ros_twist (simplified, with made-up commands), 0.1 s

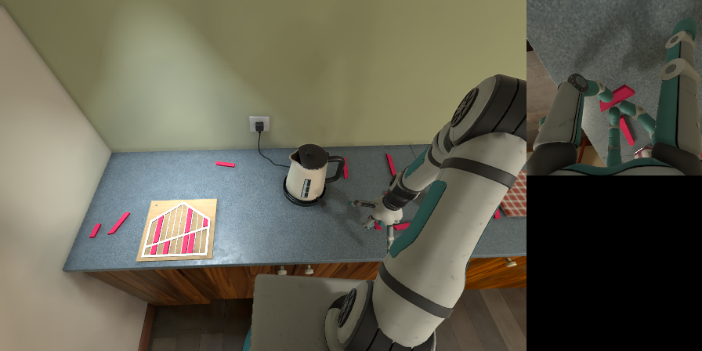R 439 -202 49, 0 0 -100, 50 -87 0, 17, tips 0 -17 133, 106 -34 135, 9 13 133, -10 14 132, -110 -36 132. Base. Camera 15 189 905, 59 3 -81, 6 -100 0

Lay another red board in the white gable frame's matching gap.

twist: {linear: {x: -0.035, y: 0.277, z: 0.026}, angular: {x: -0.02, y: -0.01, z: 1.01}}
gripper: {position: 0.015}
thumb: {thumb_x: 0.000, thumb_y: 0.000, thumb_z: 0.000}
index: {index_x: 0.000, index_y: 0.000, index_z: 0.000}
middle: {middle_x: 0.000, middle_y: 0.000, middle_z: 0.000}
ring: {ring_x: 0.000, ring_y: 0.000, ring_z: 0.000}
little: {little_x: 0.000, little_y: 0.000, little_z: 0.000}
cmd_vel: {linear: {x: 0.000, y: 0.000}, angular: {z: 0.00}}
